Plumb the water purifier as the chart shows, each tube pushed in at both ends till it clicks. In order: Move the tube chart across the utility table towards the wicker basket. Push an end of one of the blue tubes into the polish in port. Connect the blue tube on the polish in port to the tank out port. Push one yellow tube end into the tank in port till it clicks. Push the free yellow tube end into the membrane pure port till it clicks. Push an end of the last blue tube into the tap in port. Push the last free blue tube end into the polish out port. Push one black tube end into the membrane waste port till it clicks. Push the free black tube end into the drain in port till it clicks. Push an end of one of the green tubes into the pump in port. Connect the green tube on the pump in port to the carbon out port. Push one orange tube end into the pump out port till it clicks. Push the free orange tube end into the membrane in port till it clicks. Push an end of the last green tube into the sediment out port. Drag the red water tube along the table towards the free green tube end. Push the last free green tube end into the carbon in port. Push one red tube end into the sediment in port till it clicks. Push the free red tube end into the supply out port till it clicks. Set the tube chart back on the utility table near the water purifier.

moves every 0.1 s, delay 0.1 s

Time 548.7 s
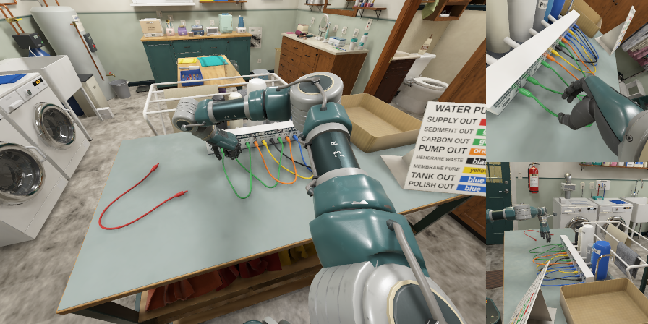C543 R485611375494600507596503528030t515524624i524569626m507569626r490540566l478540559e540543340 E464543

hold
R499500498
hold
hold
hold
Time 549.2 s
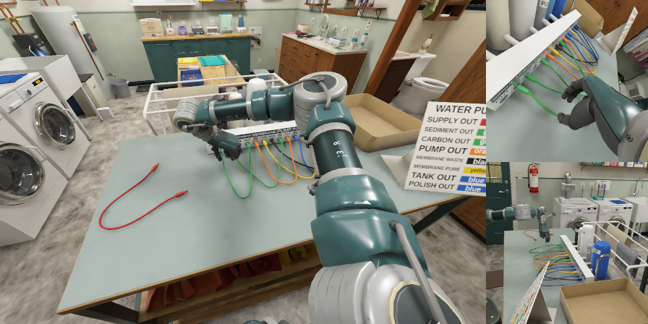C543 R485611374494600507596504528030t515524624i524569626m507569626r490540566l478540559e540543339 E464543

R497502509502506499500t500503500i500497500m500498500
R494504519503512499500t501509498i499496499m500495498r500500499
R491506526504515498500t500502500i500498500m500498500r499500500
R491506527504516498500
R492507525504516499500r500500501
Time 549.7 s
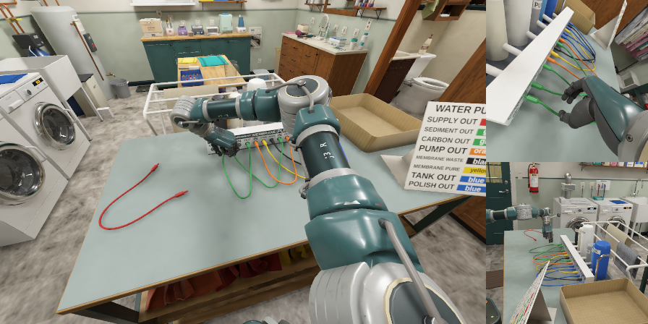C543 R482613384499599512600500509024t515528624i524567625m507567625r490540566l478540559e529546340 E464543

R493508522504514499500t500501500i500498500m500499500
R495513515503509500500t500506499i500497499m500496499r500500499
R497517508502503500500t500501500i500499500m500499500r500501500
R499518503
R500515500
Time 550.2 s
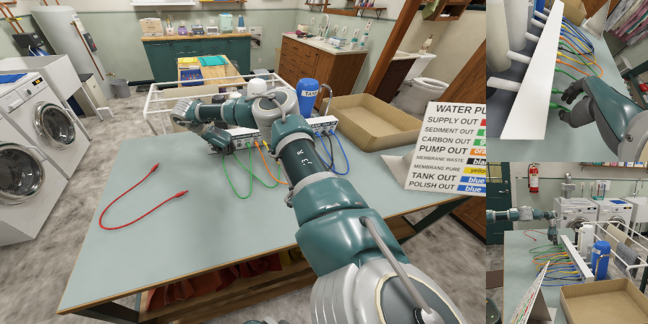C543 R480621392501599515600500495021t515529624i524565625m507565625r490540566l478540559e520553340 E464543

R500508499
hold
hold
Rt500502500i500497500m500497500
Rt500504500i500495500m500494500
Rt500504500i500494500
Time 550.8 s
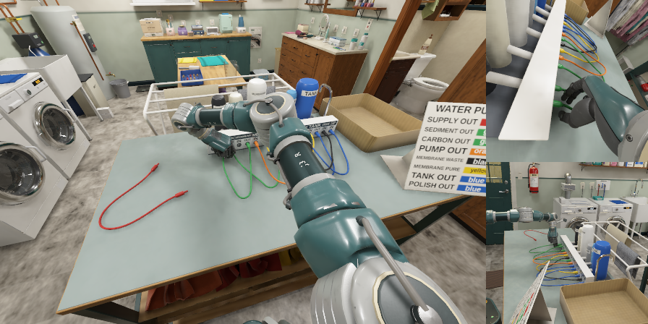C543 R480623392501599516600500495018t515530624i524563626m507563626r490541566l478540559e519554340 E464543

Rt500504500i500494500m500494500
Rt500504500i500494500m500494500
Rt500504500i500494500m500494500
Rt500504500i500494500m500494500
Rt500504500i500493499m500494499
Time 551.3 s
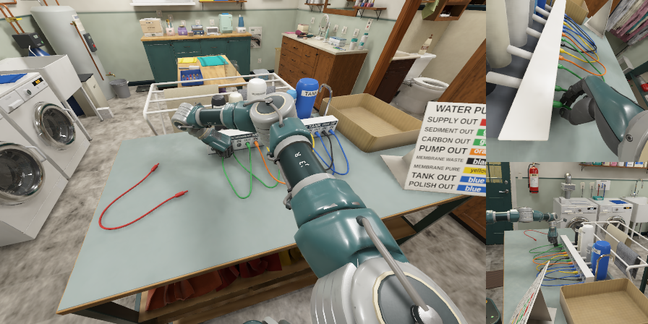C543 R480623392501599516600500495004t515536624i524555626m507554626r490541566l478540559e519554340 E464543

Rt500505500i500499499m500493499
Rt500506500i499500499m499493499
R500500500t500509497i498493498m499494497
Rt502523491i496485496m498487493r500500497l501500498
Rt504535483i495479492m498481488
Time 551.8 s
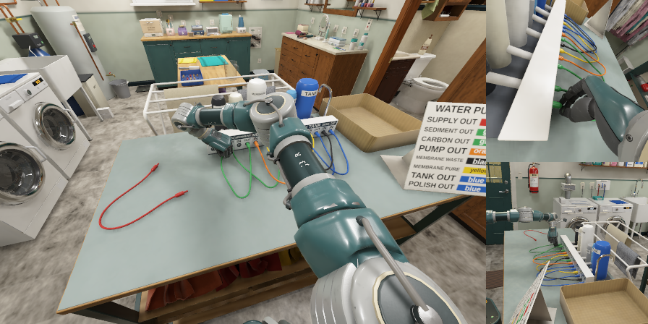C543 R480623392501599516600500495001t515536625i524552626m506553627r490541565l479540558e519554340 E464543

R501500500t505538481i494479491m498479488r500500497l501500497
Rr500500497
R500501500r500500497l500500498
Rm498480487r500500497l500500498
Rr500500497l500501498
Rl500501498
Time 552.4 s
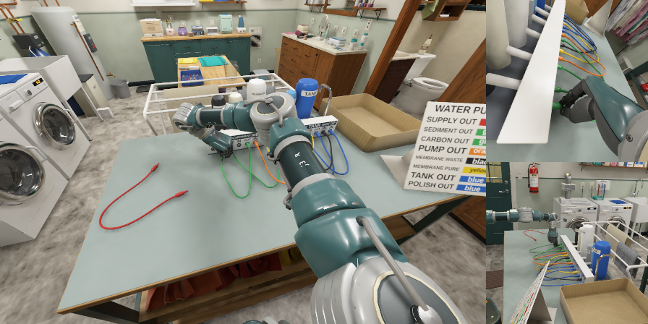C543 R480623393501599516600500495000t515536625i524551626m507552627r490540560l479540555e519554340 E464543

R499500501500501500500r500501497l500501498
R498501504501505500500l500501498
R496501508502509501500l500501498
R494501512503511501500r499501499
R494500516503511501500i494480491
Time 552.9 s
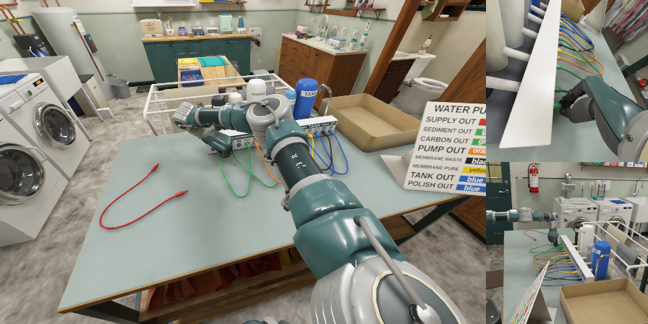C543 R480623394502599516599500487000t515537625i524551626m507552627r490541557l478542551e514556340 E464543

R495500515503508501500r500501499
R496499513r500501499
R496499512
R497498510
R498497509
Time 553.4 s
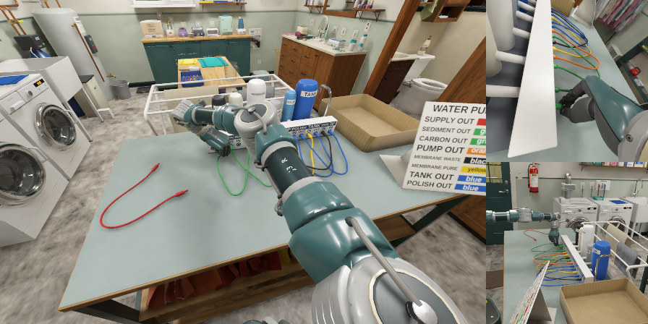C543 R478623396503599516597500478000t514537625i524552626m507551626r490543556l478542551e510558340 E464543

hold
R499496508
hold
R498496505
hold
